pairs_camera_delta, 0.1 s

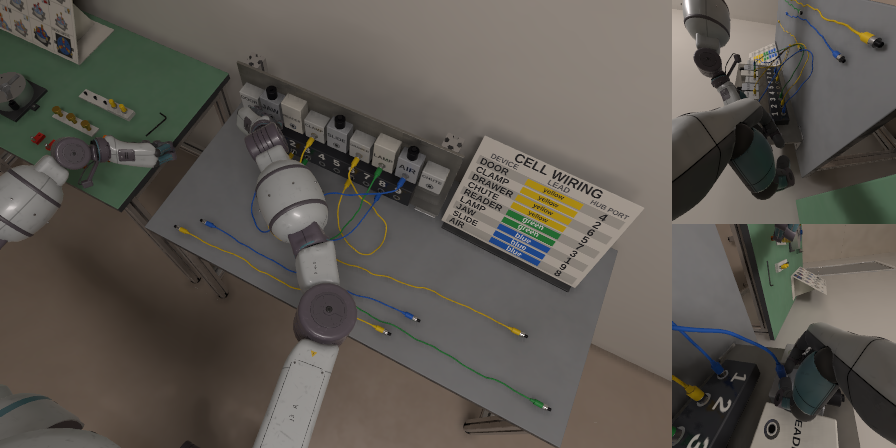R -188 -304 1317, 38 -37 85, -88 -44 21, 0, tips 25 43 133, 27 73 135, 9 56 78. L -504 -228 1344, 26 -42 87, -96 -22 18, 6, tips 25 -39 133, 27 -77 136, 9 -55 93. Base. Camera 1279, 0 -42 -91

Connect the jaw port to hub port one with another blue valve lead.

R: position x=-9 y=+19 z=-2 rotation rx=+0.0 ry=-0.4 rz=-0.9 grip=+2 thumb thumb_x=+1 thumb_y=-2 thumb_z=+0 index index_x=+0 index_y=+1 index_z=+0 middle middle_x=+0 middle_y=+0 middle_z=+0 | L: position x=+0 y=+0 z=-1 grip=+1 thumb thumb_x=+0 thumb_y=+0 thumb_z=+0 index index_x=+1 index_y=+0 index_z=+0 middle middle_x=+0 middle_y=+0 middle_z=+0
